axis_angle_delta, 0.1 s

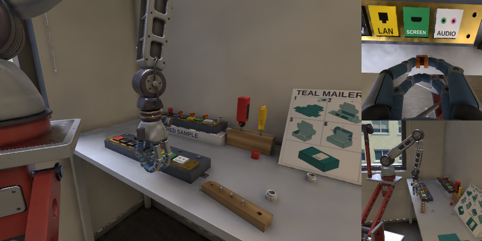R 262 -312 50, 0 -1 -100, -85 -53 1, 16, tips 19 -15 145, 18 17 146, -18 4 142, -18 -5 142. Camera -221 -188 324, 88 -39 -25, -41 -91 -1

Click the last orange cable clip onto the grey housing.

position: 0.8 -1.5 2.3; rotation: 0.01 0.02 1.00 13.4; gripper: 0.2; thumb: 0.0 4.0 -2.8; index: 0.0 -5.4 -4.6; middle: 0.0 -4.1 -3.7; ring: 0.0 4.1 -3.7
